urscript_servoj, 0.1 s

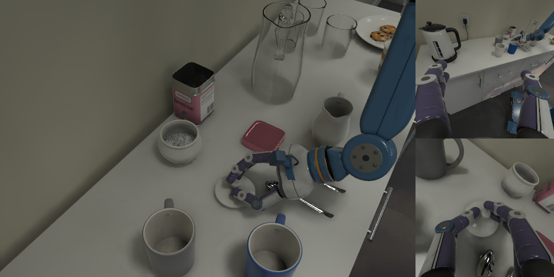R joints 145 44 129 18 54 23, 566 -403 888, 75 -33 -57, -14 -93 34, 11, tips 0 -17 146, 12 6 147, -12 17 146. L joints 143 41 66 38 -81 -15, 629 334 1126, 31 -88 -36, -94 -34 3, 126, tips 0 75 145, 12 -74 147, -12 -74 147. Torso joints 653. Camera 697 -30 1436, -13 -66 -74, -98 19 1
servoj([2.5262, 0.7719, 2.2567, 0.3083, 0.9358, 0.3947]) # right
rq_move(233) # right
set_thumb([0.000, -0.017, 0.146]) # right
set_index([0.012, 0.006, 0.147]) # right
set_middle([-0.012, 0.017, 0.146]) # right
servoj([2.4991, 0.7174, 1.1503, 0.6585, -1.4086, -0.2563]) # left
rq_move(0) # left
set_thumb([0.000, 0.075, 0.145]) # left
set_index([0.012, -0.074, 0.147]) # left
set_middle([-0.012, -0.074, 0.147]) # left
set_torso([0.653])

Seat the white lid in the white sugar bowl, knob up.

servoj([2.5251, 0.7728, 2.2564, 0.3075, 0.9360, 0.3948]) # right
rq_move(255) # right
set_thumb([0.000, -0.004, 0.142]) # right
set_index([0.012, 0.001, 0.144]) # right
set_middle([-0.012, 0.008, 0.144]) # right
